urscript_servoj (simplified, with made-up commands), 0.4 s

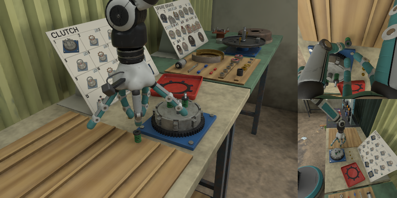R joints -10 46 93 0 41 62, 630 99 83, 0 -1 -100, 62 -79 0, 31, tips 0 -23 147, 113 -37 129, 14 19 147, -13 19 146, -113 -36 129. Torso joints 733. Camera 331 532 398, 46 -76 -45, -87 -49 -6
servoj([-0.1725, 0.8083, 1.6156, -0.0054, 0.7208, 1.0839])
rq_move(206)
set_thumb([0.000, -0.023, 0.147])
set_index([0.113, -0.037, 0.129])
set_middle([0.014, 0.019, 0.147])
set_ring([-0.013, 0.019, 0.146])
set_little([-0.113, -0.036, 0.129])
set_torso([0.733])

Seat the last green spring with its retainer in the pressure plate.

servoj([-0.1800, 0.8299, 1.6037, 0.0006, 0.7073, 1.0532])
set_index([0.112, -0.036, 0.130])
set_little([-0.112, -0.036, 0.129])
